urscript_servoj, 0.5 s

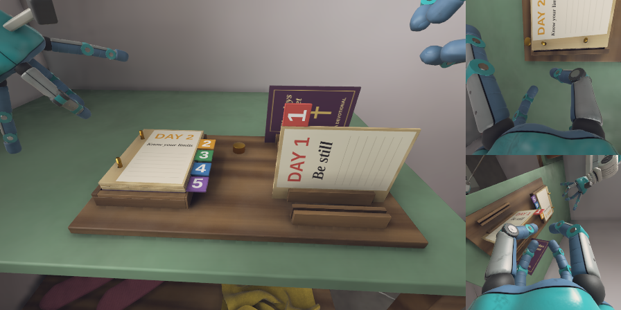R joints 53 63 -44 115 119 -53 15, 405 -110 215, -4 85 -52, 86 30 42, 29, tips 0 -21 123, 21 0 123, 0 21 123, -21 0 123. L joints 58 90 -67 130 -107 46 -70, 425 301 112, 41 -30 -86, -64 -77 -3, 31, tips 0 23 123, 96 0 108, 0 -22 123, -96 0 108. Torso joints 402. Base. Head 12 34. Camera 164 18 233, 82 17 -55, 20 -98 0
servoj([0.9211, 1.1080, -0.7689, 2.0154, 2.0809, -0.9191, 0.2666]) # right
rq_move(197) # right
set_thumb([0.000, -0.021, 0.123]) # right
set_index([0.021, 0.000, 0.123]) # right
set_middle([0.000, 0.021, 0.123]) # right
set_ring([-0.021, 0.000, 0.123]) # right
servoj([1.0042, 1.5692, -1.1712, 2.2628, -1.8590, 0.7942, -1.2176]) # left
rq_move(191) # left
set_thumb([0.000, 0.023, 0.123]) # left
set_index([0.096, 0.000, 0.108]) # left
set_middle([0.000, -0.022, 0.123]) # left
set_ring([-0.096, 0.000, 0.108]) # left
set_torso([0.402])
set_base([0.000, 0.000, 0.0000])
set_head([0.2008, 0.5855])

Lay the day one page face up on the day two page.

servoj([0.8796, 1.0941, -0.7686, 1.8680, 2.0424, -1.1421, -0.1380]) # right
set_thumb([0.000, -0.022, 0.123]) # right
set_index([0.021, 0.000, 0.124]) # right
set_index([0.097, 0.000, 0.108]) # left
set_ring([-0.097, 0.000, 0.108]) # left
set_base([0.000, 0.000, 0.0002])
